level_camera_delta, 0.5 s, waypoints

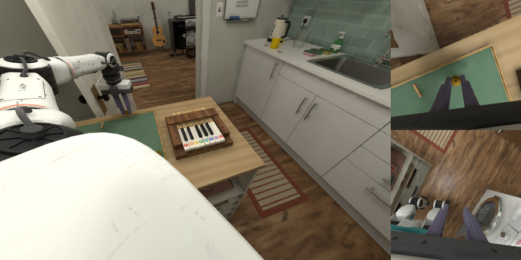R 372 271 -138, 0 100 0, 66 0 -75, 40. L -363 461 614, 0 100 0, 100 0 9, 24. Base. Head 48 44. Camera 1346, 0 70 72, 100 0 0

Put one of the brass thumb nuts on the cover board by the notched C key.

R500500500 L562442483500450500476 B500500500
